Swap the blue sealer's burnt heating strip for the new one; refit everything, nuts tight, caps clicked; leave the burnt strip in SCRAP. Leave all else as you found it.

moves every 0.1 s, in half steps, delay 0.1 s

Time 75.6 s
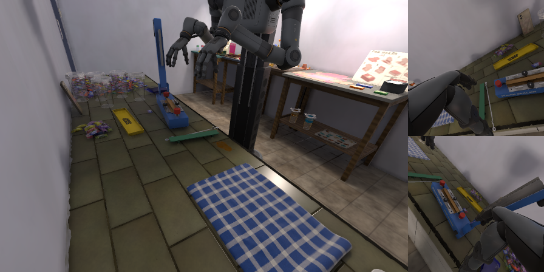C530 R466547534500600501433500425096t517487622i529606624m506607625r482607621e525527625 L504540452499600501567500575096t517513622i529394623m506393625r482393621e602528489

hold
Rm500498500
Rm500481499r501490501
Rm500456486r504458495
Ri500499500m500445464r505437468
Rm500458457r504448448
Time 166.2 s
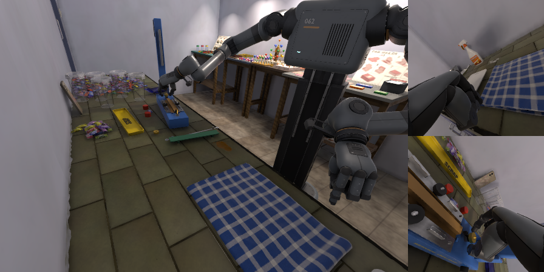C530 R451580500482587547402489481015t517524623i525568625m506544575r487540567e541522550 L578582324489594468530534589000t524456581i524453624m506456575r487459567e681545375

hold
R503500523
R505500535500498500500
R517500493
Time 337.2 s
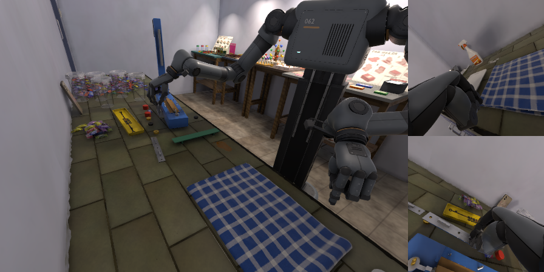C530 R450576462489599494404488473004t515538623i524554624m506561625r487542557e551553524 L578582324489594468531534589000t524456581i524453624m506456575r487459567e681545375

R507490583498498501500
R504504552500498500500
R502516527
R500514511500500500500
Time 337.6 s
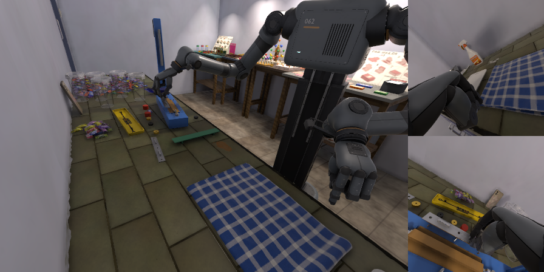C530 R451576477489599493405487472004t515538623i524554624m506561625r487542557e556551531 L578582324489594468530534589000t524456581i524453624m506456575r487459567e681545375

hold
hold
hold
hold
R500502496497500497500
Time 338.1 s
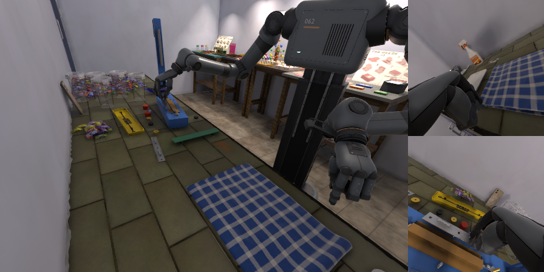C530 R451577478488599493405487472004t515538623i524554624m506561625r487542557e556552532 L578582324489594468530534589000t524456581i524453624m506456575r487459567e681545375

R500506494493500494500
R500504496
R501500497497500497500
hold
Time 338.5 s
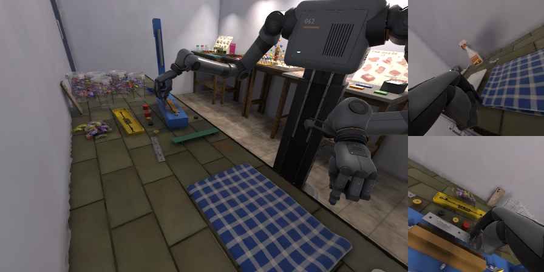C530 R451578477491599490405489472004t515538623i524554624m506561625r487542557e556552531 L578582324489594468530534589000t524456581i524453624m506456575r487459567e681545375

R500498500500500500500
hold
hold
R499502503501500502500
R499506503
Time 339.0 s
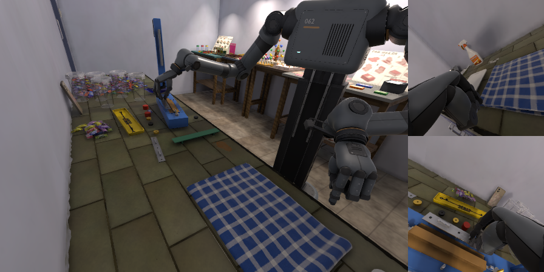C530 R451578477491599489405488472004t515538623i524554624m506561625r487542557e556552531 L578582324489594468530534589000t524456581i524453624m506456575r487459567e681545375

R501510502
R500512500
R500512500
R500512500
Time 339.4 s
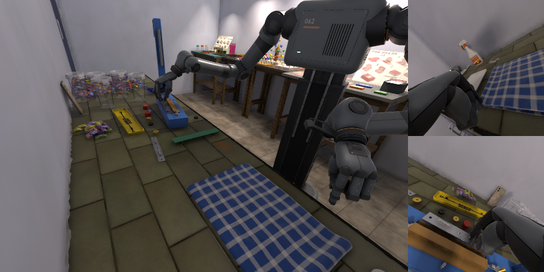C530 R451580477491599490405488472004t515538623i524554624m506561625r487542557e556552531 L578582324489594468530534589000t524456581i524453624m506456575r487459567e681545375

R500512500
R500512500
R500508500
hold
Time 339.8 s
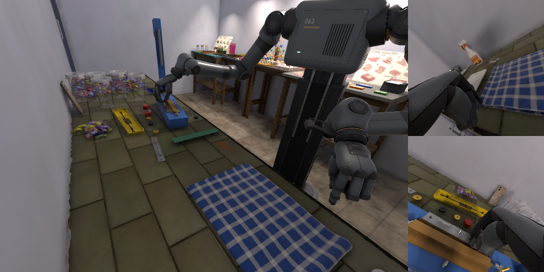C530 R451583477491599489405488472004t515538623i524554624m506561625r487542557e557553530 L578582324489594468530534589000t524456581i524453624m506456575r487459567e681545375

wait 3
Rt505523490i499491496m500487493
Rt503512495i500497498m500492496r500499504
Rt502499499i500505500m500498498r500498508
Rt502494500i501507501m500501499r500499507
Rt502494501i501507502r500500506
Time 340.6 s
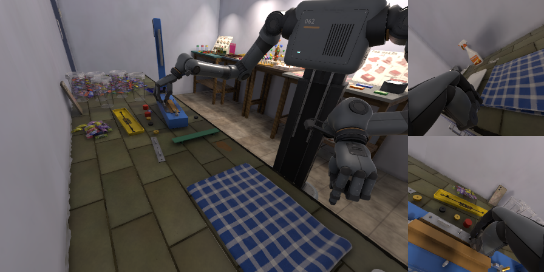C530 R451583477491599490405488472006t516537623i524557623m506561625r487540562e557553530 L578582324489594468530534589000t524456581i524453624m506456575r487459567e681545375

Rt501494501i500504501r500500503
Rt501495501
Rt500495501
hold
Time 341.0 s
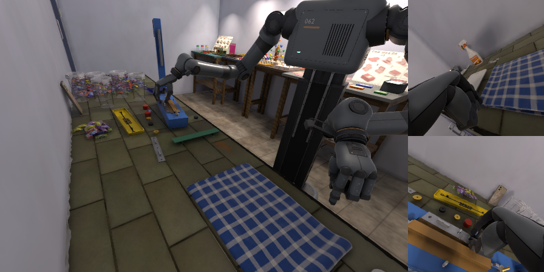C530 R451583477491599489405488472013t517533623i525562625m506562624r487540566e557553530 L578582324489594468530534589000t524456581i524453624m506456575r487459567e681545375

hold
R503486501t500496501
R502470499
R500456489501500502500
R501452476t500501500
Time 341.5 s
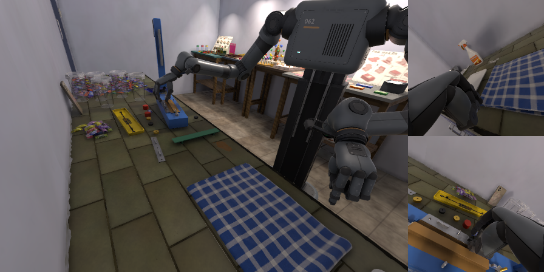C530 R451580477491599490405488472016t517530624i525562625m506562624r487540566e556552531 L578582324489594468530534589000t524456581i524453624m506456575r487459567e681545375

R504472451502500499500t500503499e476496484
R505496427504500499500
R507516405504500499500
R510524390504500499500
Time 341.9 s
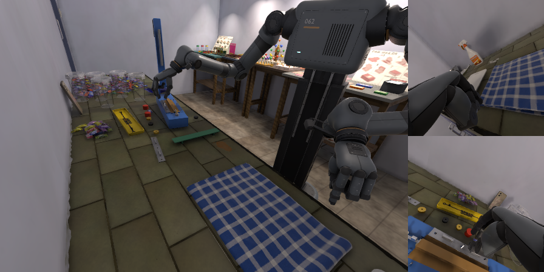C530 R452575465491599491405489472014t517532623i525562625m506562624r487540566e551552524 L578582324489594468530534589000t524456581i524453624m506456575r487459567e681545375

R510528384504502499500
R510528384
R510528384504500499500
R512528383504500499500
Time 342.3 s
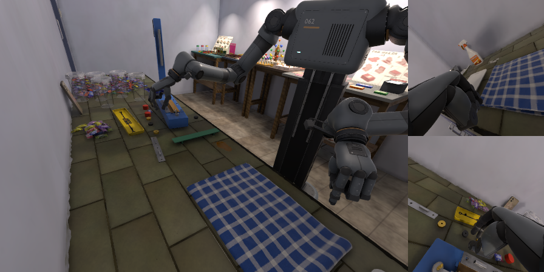C530 R454581441492600494404491473013t517532623i525562625m506562624r487540566e546554507 L578582324489594468530534589000t524456581i524453624m506456575r487459567e681545375

R510526384504502499500
R511528388
R511524397503500501500
R508520413503500501500
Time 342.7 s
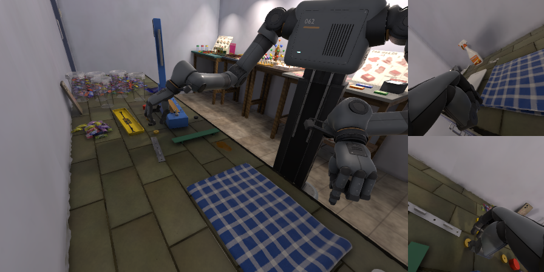C530 R456587416493600497404493473013t517532623i525562625m506562624r487540566e543551488 L578582324489594468530534589000t524456581i524453624m506456575r487459567e681545375

R505514438502500499500
R504510462
R502504482
hold
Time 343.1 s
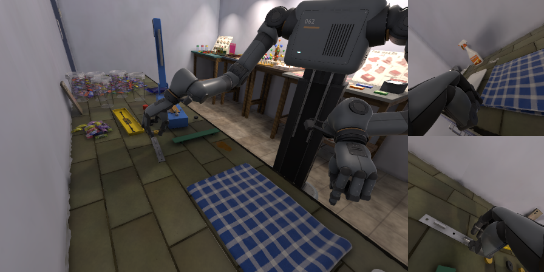C530 R457590404494600499404494473013t517532623i525562625m506562624r487540566e542548480 L578582324489594468530534589000t524456581i524453624m506456575r487459567e681545375

R500500500
hold
hold
hold
R496508500500498500500
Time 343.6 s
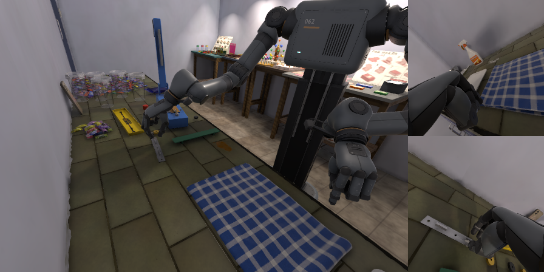C530 R457590404494600498404493473013t517532623i525562625m506562624r487540566e542548480 L578582324489594468530534589000t524456581i524453624m506456575r487459567e681545375

R493518499
R492524497500498500500
R495528498500498500500
R497524499
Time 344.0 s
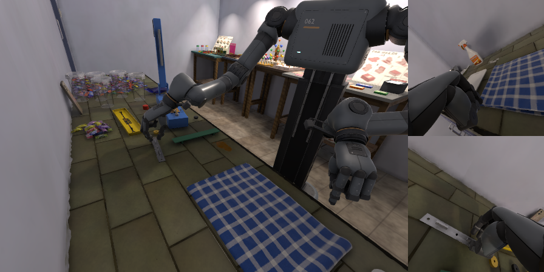C530 R456594403494600498404494472013t517532623i525562625m506562624r487540566e542548479 L578582324489594468530534589000t524456581i524453624m506456575r487459567e681545375

R500518500t499501500i500497500m500498500
R500510500t499503500i500495500m500496500
R501510502i499495500m500495500
Rt500503501i499494500m500501500
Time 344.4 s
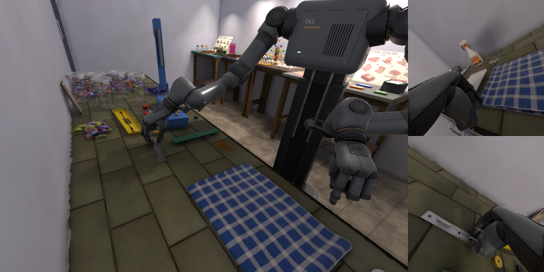C530 R456596403493600498404493471010t516533623i524558625m506560625r487540566e542548478 L579582324489594468530534589000t524456581i524453624m506456575r487459567e681545375

Rt500504501i499494500m500501500
Rt500505500
Rt501507500i500498500
Rt501507498i500495498m500497499
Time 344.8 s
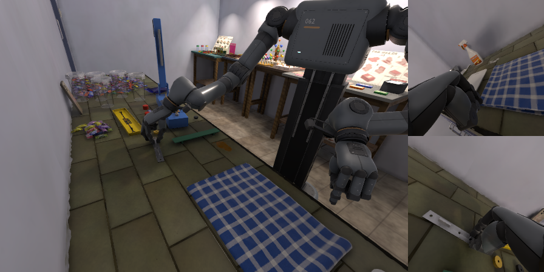C530 R456596403493600498404493471006t516535625i524555626m506561625r487540566e542548478 L579582324489594468530534589000t524456581i524453624m506456575r487459567e681545375

R499510503t502516494i499490496m500493497r500500498
R499498503t503524490i499485494m500488495r500500497
R499482503t504527488i499484493m500487494
R498468501r500500497
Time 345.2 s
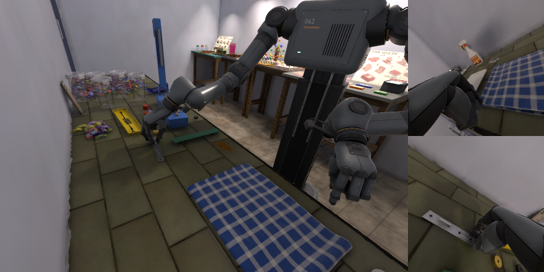C530 R456595403494600498404494471001t515538624i524554625m506557624r487540564e542548479 L578583324489594468530534589000t524456581i524453624m506456575r487459567e681545375

R500466500i499483493m500491496r500500497
R503476501t505527488
Rr500500497
hold
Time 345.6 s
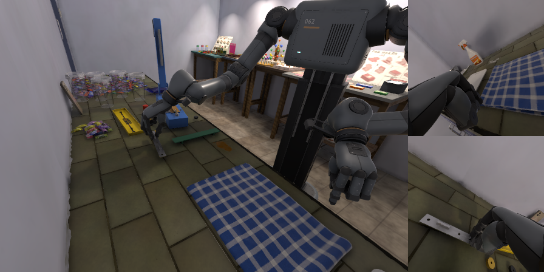C530 R456590403494600498404493472001t515538623i524554626m506557624r487540561e541548479 L578582324489594468530534589000t524456581i524453624m506456575r487459567e681545375

hold
Rr500501498
hold
hold
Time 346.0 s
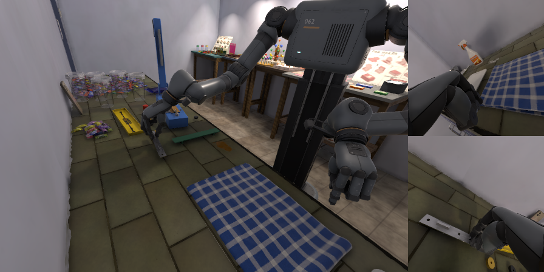C530 R456590403494600498404493472001t515538623i524554626m506557624r487541558e541548479 L578582324489594468530534589000t524456581i524453624m506456575r487459567e681545375

R499484503t506526488m500492496r500501499
R500468511
R505462535498500501500e500510539
R509466565496502501500
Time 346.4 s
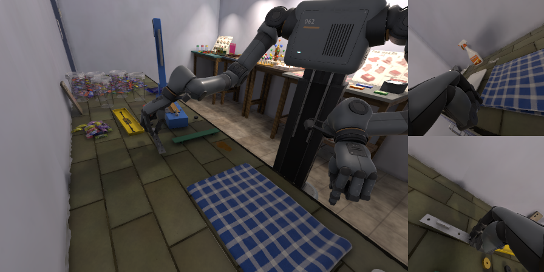C530 R456585406493600498404493472001t515538623i524554626m506557624r487542557e541548483 L578583323489594468530534589000t524456581i524453624m506456575r487459567e681545375

R512470594496502501500
R513470613496502501500
R516472621496502501500
R517472623496504501500
